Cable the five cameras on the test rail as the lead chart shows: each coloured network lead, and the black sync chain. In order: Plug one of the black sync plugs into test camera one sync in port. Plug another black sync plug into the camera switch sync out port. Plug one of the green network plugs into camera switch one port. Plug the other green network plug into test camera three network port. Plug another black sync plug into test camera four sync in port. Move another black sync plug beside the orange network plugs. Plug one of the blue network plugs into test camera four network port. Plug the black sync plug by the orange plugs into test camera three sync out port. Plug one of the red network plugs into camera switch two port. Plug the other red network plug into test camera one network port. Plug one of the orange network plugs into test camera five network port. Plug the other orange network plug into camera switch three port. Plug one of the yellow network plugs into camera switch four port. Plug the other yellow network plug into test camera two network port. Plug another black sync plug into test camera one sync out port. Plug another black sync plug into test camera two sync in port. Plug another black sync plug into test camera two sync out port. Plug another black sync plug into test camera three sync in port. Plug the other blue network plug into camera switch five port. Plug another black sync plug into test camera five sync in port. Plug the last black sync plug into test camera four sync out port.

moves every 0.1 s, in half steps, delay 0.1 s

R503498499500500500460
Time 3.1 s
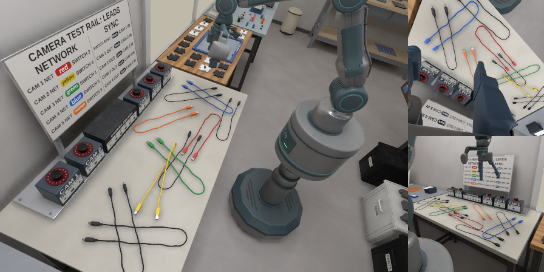C548 R535636464500600500505500400090e624542449

R499504481500504500460
R495514454497510501460
R490524429493528501460
R485530413486548501500
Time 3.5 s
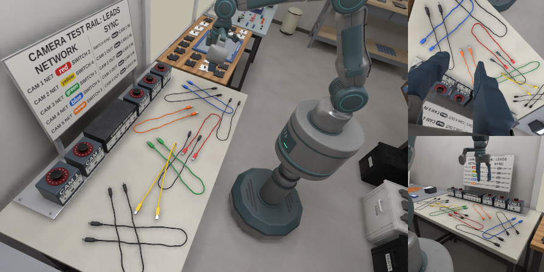C548 R533638458500600499499499400050e623542447

R483532412482560504500
R485528417481564506500
R486524423482564509500
R485524426483566511500
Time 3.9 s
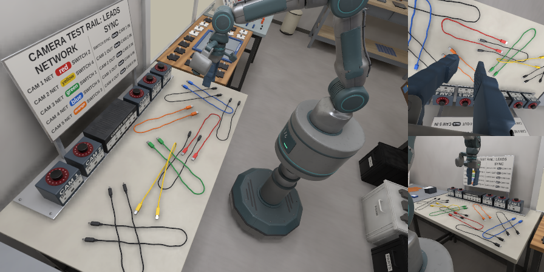C548 R529646439494599488456486411034e621544443

R483524425484566514500
R480526422485566515500
R482528418489560517500
R483530416493550514500
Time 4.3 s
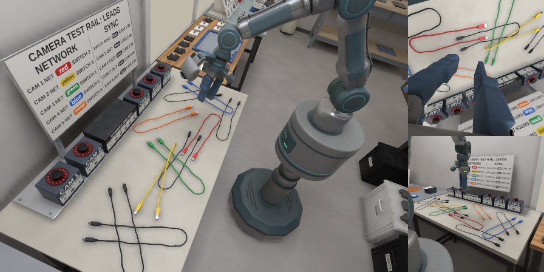C548 R525652423478596484421472445034e622543438

R485524426494532511500
R488520442497514505500
R494512465
hold
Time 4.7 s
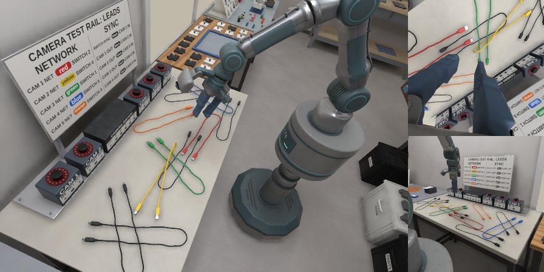C548 R521658408469594487414466463034e621544430

R503498499
hold
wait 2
R502496501
R504494502
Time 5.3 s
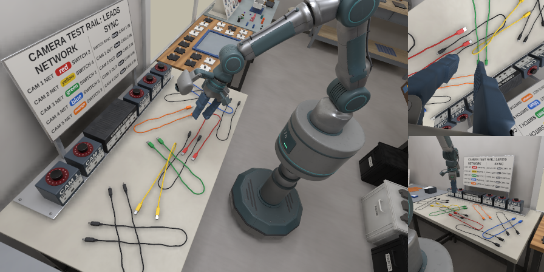C548 R521658407469594486414466462034e620545430

hold
hold
hold
B501501500
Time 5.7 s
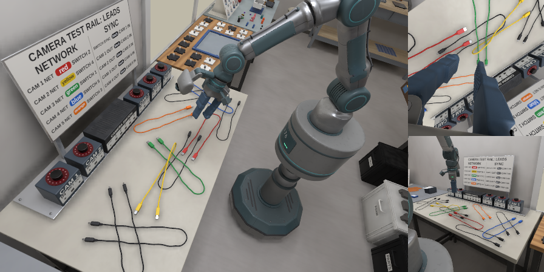C548 R522658407469594486414466462034e620544430

B505504500
B512509500
B520516500
B528523500
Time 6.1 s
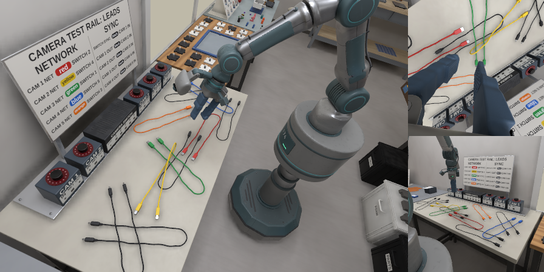C548 R518657405469594486414466462034e618544428

B535528500
B541533500
B546537500
B549540500
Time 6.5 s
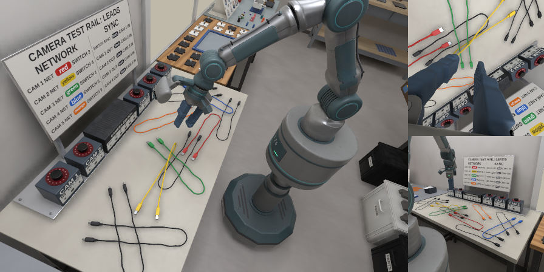C548 R503658391469594486414466462034e604545415

B551542500
B553542501
B553542501
B551541500
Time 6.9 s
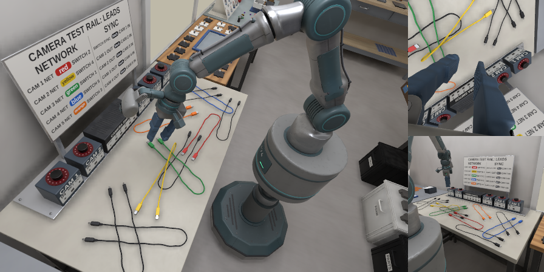C548 R482658371469594486414466462034e583544396

B548538500
B543535500
B538531500
B532526500
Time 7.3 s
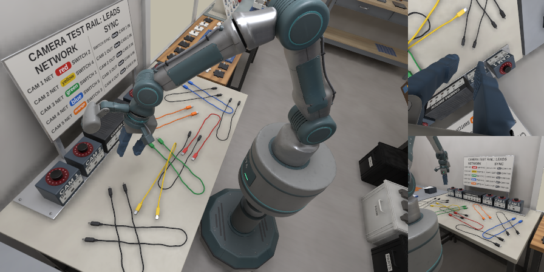C548 R462658353469594487414466462034e563544378

B525520500
B517513500
B508507500
hold
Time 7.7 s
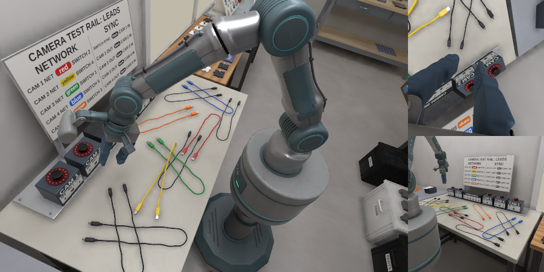C548 R453658345469594487414466462034e553544368

hold
hold
hold
hold
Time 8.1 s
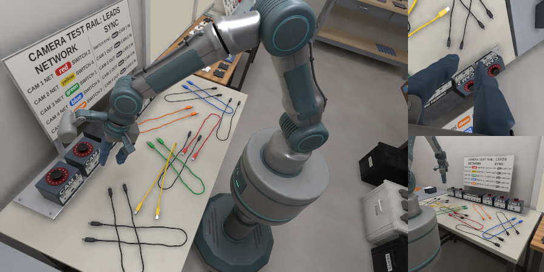C548 R453658345469594486414466462034e552544368

hold
hold
R502502501
R502512501e496518500
R502524501e496532500
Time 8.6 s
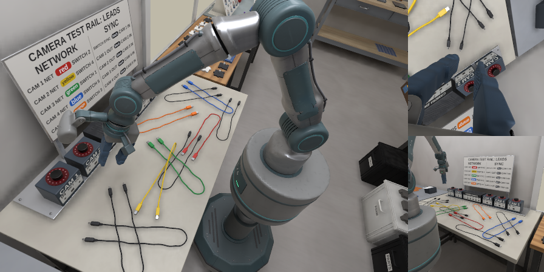C548 R453658345469594486414466462034e552544368

R502536501e496542500
R502544501e494546499
R502552501e492550498
R502544501e494548499
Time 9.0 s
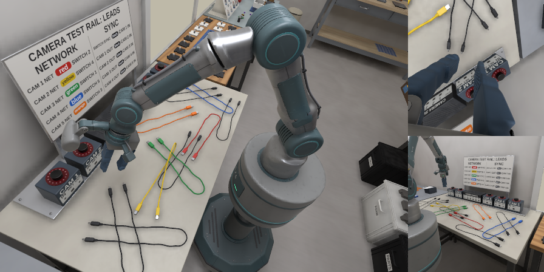C548 R453668345469594486414466462034e552552367

R502538501e497544501
R502534501e498542499
R502538501e496544500
R502540501e496544500
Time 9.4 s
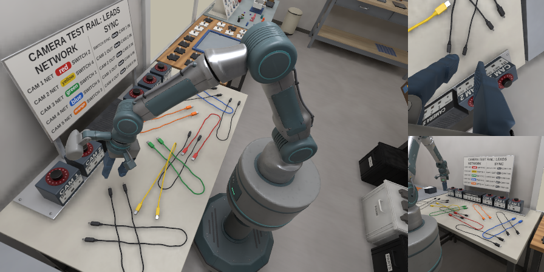C548 R453677345469594486414466462034e551562367

R503540499e496544500
R503536499e498542499
R502536501e496544500
R502536501e496544500
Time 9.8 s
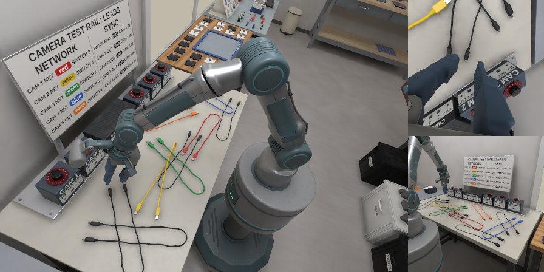C548 R453686345469594486414466462034e551571367

R502536501e496544500
R502530501e500542500
R502518501e502534501
R502506501
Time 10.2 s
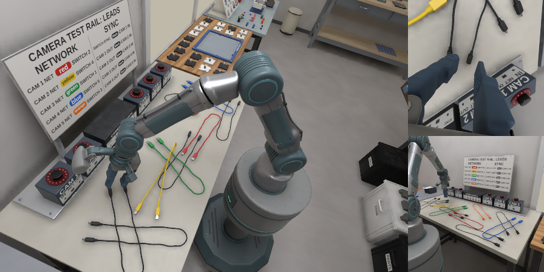C548 R453694345469594486414466462034e552579367

hold
hold
hold
hold
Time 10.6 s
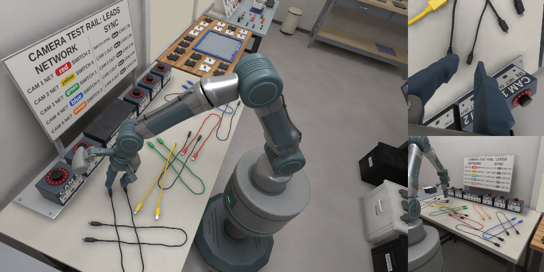C548 R453694345469594486414466462034e552581368

R496524498500502500483
R491548495500504500500
R487556495500504500500
R488546496
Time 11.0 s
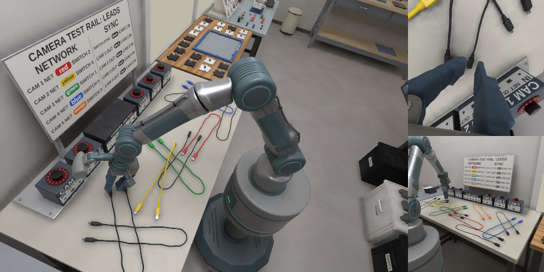C548 R452702344469594487413466464017e549584367

R495526497499502502500
hold
R502498501
hold
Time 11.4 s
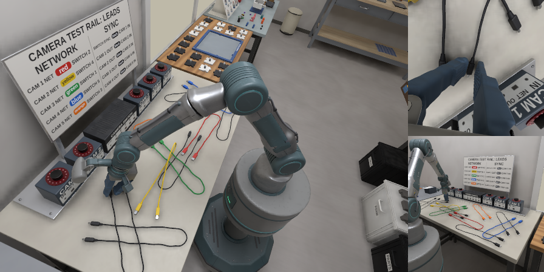C548 R450707344468594487413466465017e545587366

hold
hold
R502500501
R502504501
R500508500
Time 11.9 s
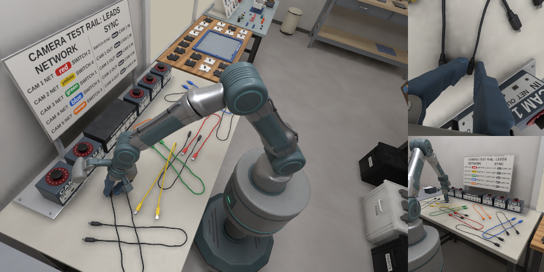C548 R450707344468594487413466465017e545587366

R500508500
R498508499
R500506500
R500508500
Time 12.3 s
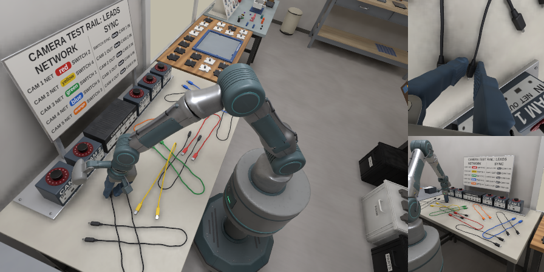C548 R450710344468594487413466465017e543588365

R500508500
R500498500
hold
hold
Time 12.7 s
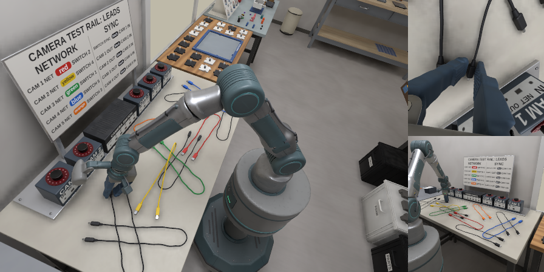C548 R450710343469594487413466465017e543589365

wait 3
R502502501
R502504501500500500483
R502506501
hold
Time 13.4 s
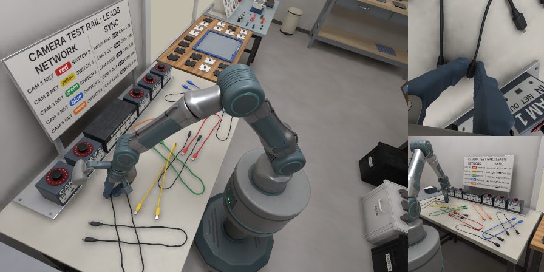C548 R450710344468594487413466465016e543589365

hold
hold
hold
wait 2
R504484502
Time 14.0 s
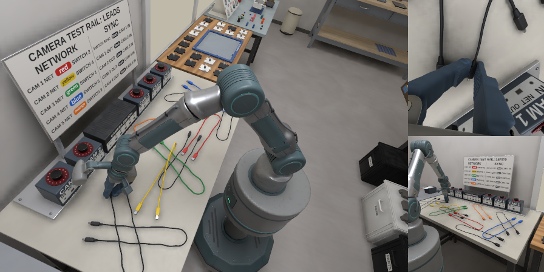C548 R450710344468594487413466465011e543589365

R504462500500498500500
R502430496501486498500
R497414489502472496500
R480422474505452496500
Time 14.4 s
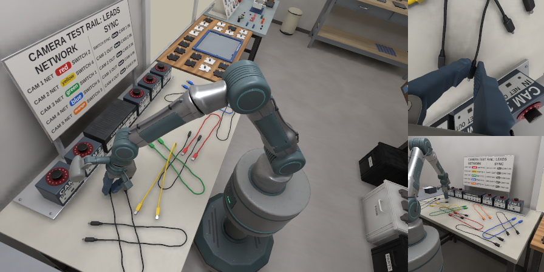C548 R450700343470594486415467458011e546586366

R467440455505436496500
R456470443505428494500
R450494440506428497500
R445524446505438498500
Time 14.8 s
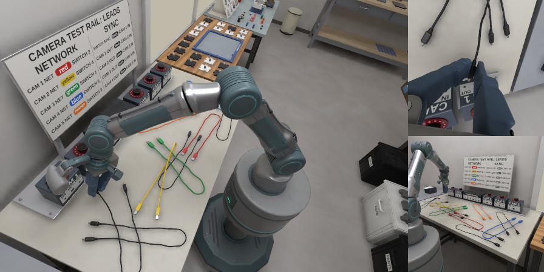C548 R442690333483596479443473422011e541590364

R444544459504450500500
R457552479502472501500
R472548497
R488526505499500502500
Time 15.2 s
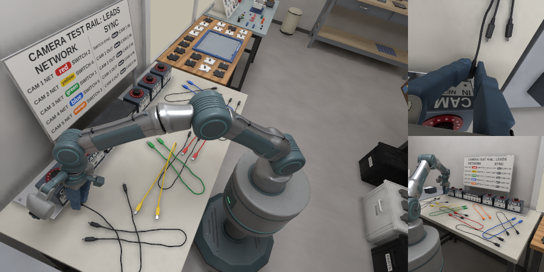C548 R431700326491597478469476408011e527608359

hold
hold
hold
hold
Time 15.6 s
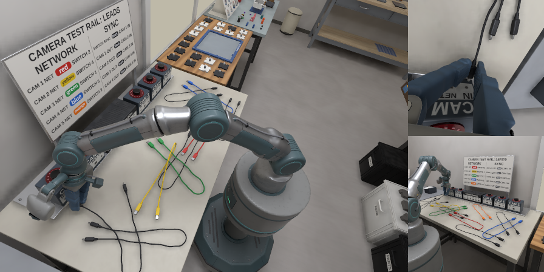C548 R430702326490597478469476408011e525611359

R498494504
R495492504
R493494505499500502500
R491496504
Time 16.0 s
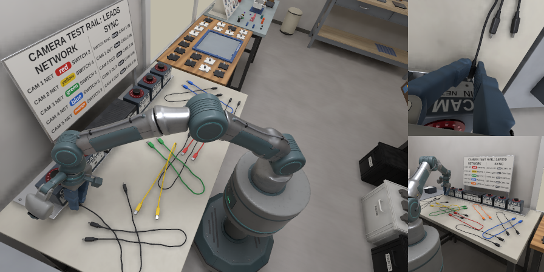C548 R429701327490597478469476408011e525611360

R493496505
R494496503
R494496503
R493496505
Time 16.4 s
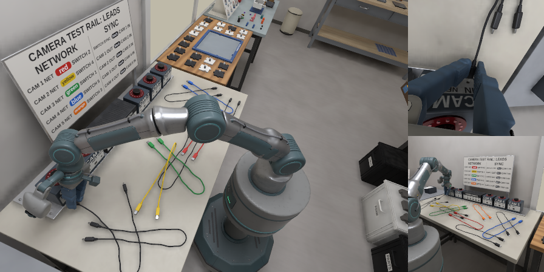C548 R427701327489597478469476408011e524613360

R493498505
R493498505
R491498504
R490498506
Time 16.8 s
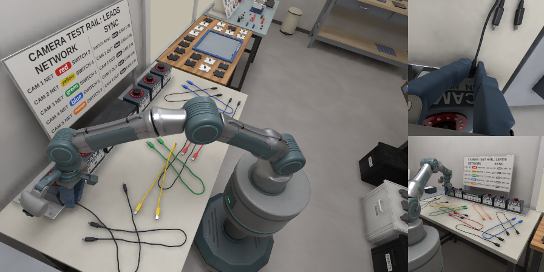C548 R425701328490597478469476408011e523615360

R487498507
R486498506
hold
hold
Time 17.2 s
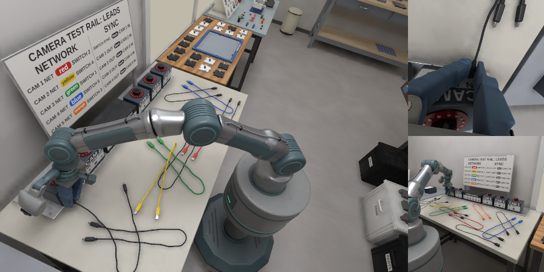C548 R424701328490597478469476408011e521617360

hold
R498498504
R501498503501498503510
R501498503499498502504
hold
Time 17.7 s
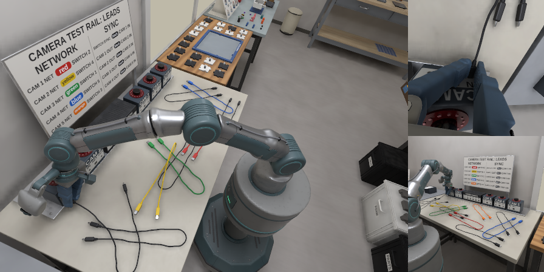C548 R424701328489597478469476408013e522617360

R503498504500500500500
hold
hold
R504494502
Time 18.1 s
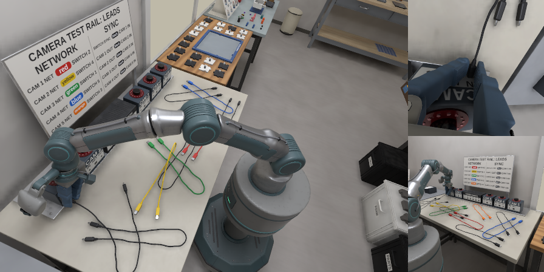C548 R423701328490597478470476408015e522617360

R504482502
R507468504500502500513
R527456509500508500500
R552452521497518501500
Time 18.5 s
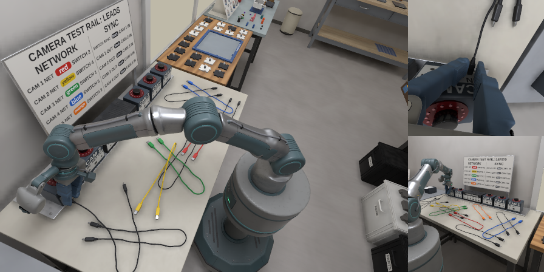C548 R424697329489597478468476408015e522615361

R578464537495536502500
R594484549493554501500
R597496556492562503500
R596500557492564503500
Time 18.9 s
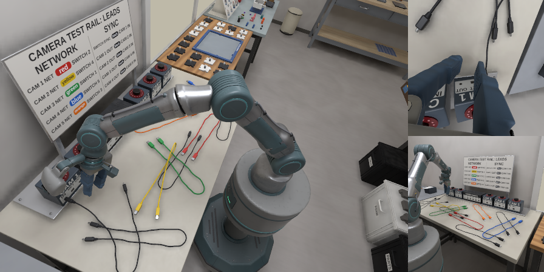C548 R441692337481596478442471424028e538594365

R593504556495560502500
R587508550496550503500
R566512537497530501500
R545516526500514500500
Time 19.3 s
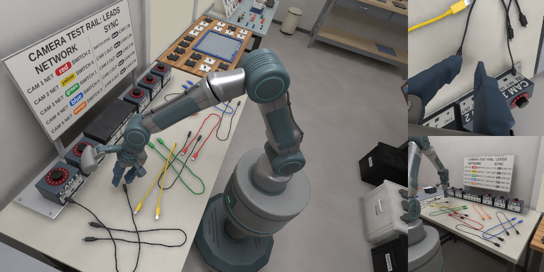C548 R461693348469594483418465455028e556579370

R522514514
R509504505
R504498500501500498500
hold
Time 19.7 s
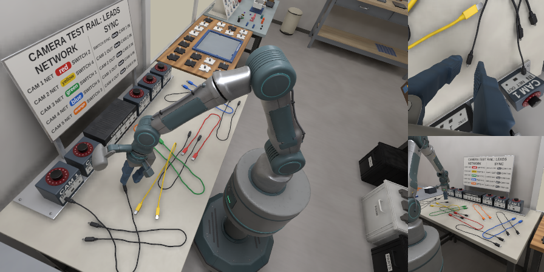C548 R464696351469594485416465458028e559576371

hold
R496520498500502500488
R492544494
R491552491500504500500
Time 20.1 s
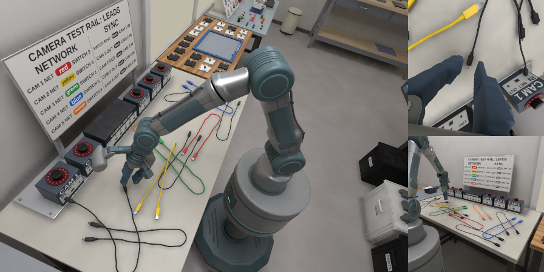C548 R464699350469594485415466459018e558577370

R493544492
R497528496
R496516498
R498510499
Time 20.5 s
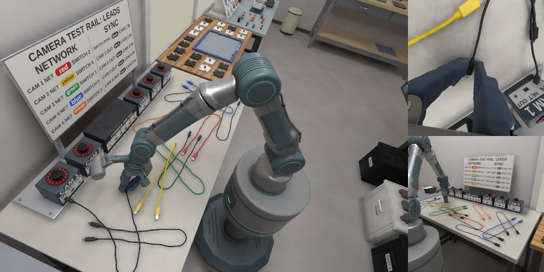C548 R462707349469594486415466460016e552581369

R500508500
R502506501
R504506502
hold
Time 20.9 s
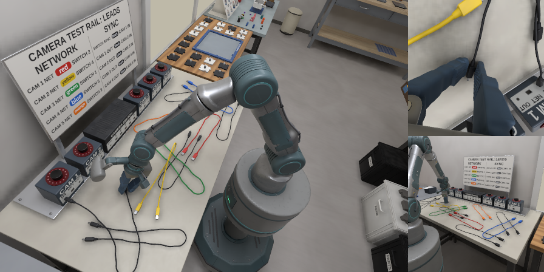C548 R462710349469594485415466460016e550583368

hold
R502500501500500500485
hold
hold
hold
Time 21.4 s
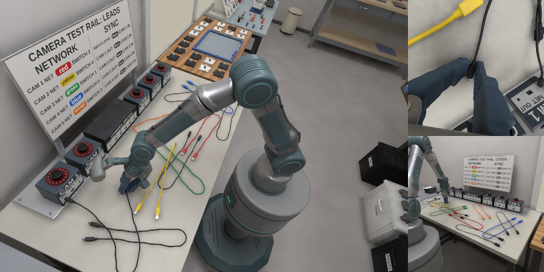C548 R462710349469594486415466460012e550583368

hold
hold
R504478502
R504456502500498500500
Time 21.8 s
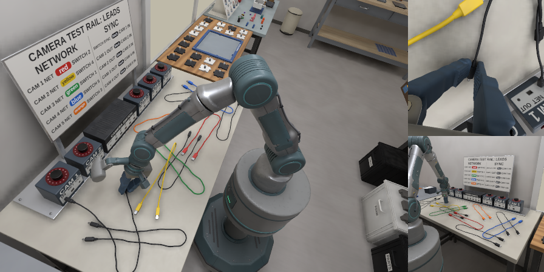C548 R462710349469594486415466460011e550583368

R503428508500490500500
R498414521501478498500
R491420556505456496500
R481440592507438495500
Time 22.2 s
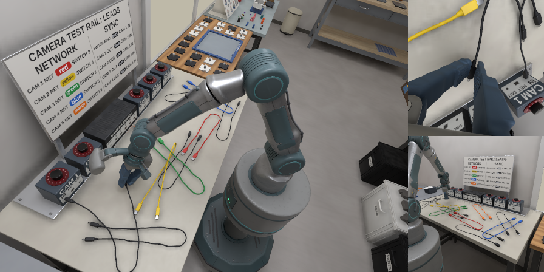C548 R462697351471594484418466453011e556578371

R474470613507428495500
R472498618509428496500
R468526608508440497500
R467544589507456499500
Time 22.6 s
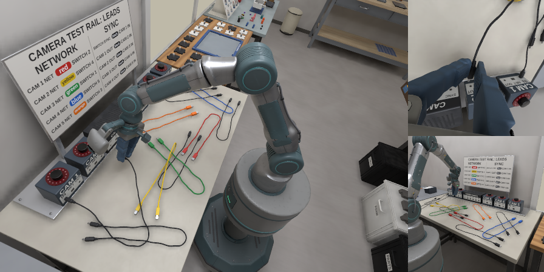C548 R457689373484596478451473417011e551582382

R470552557506476501500
R477548526504492502500
R487528507
hold
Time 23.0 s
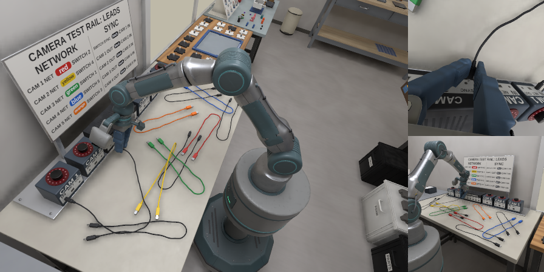C548 R450700387490597478470476408011e540591388

hold
R503498499
hold
hold
